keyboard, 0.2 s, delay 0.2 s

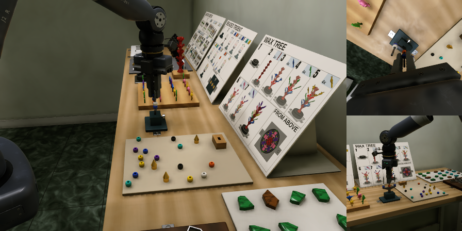R -63 308 818, 0 100 0, 89 0 -46, 12. Base. Camera 420, 0 43 90, 100 1 0

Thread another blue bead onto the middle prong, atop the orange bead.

> f1 z12
